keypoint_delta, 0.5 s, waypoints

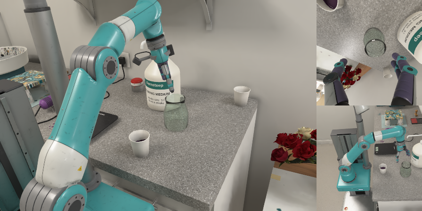R 12 318 753, 23 97 2, -12 0 99, 96, tips 0 -56 122, 10 55 123, -10 55 123. Camera 515, -3 47 88, 100 7 0

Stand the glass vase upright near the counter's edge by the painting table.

R504532515517499506493497512t500500499i500500500m500500500
